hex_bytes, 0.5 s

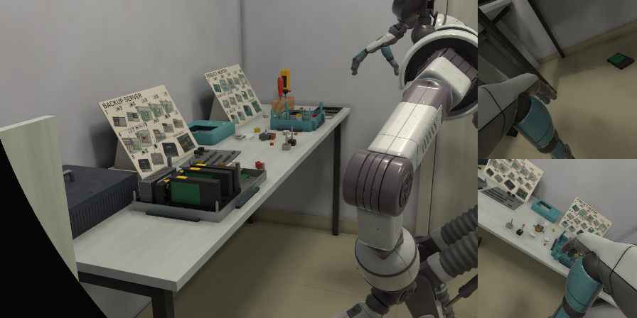R 560 271 2060, 0 100 0, -92 0 40, 119, tips 21 -28 143, 30 144 145, 6 145 145. L 264 920 1141, -1 100 0, 99 1 12, 119, tips 21 13 152, 30 -129 154, 6 -129 155. Base. Camera 1325, -1 29 96, 100 4 0

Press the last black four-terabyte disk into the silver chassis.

8008028958008008000008008008008008008008008008007F380B890800800800000800800800800800800800800800800800800
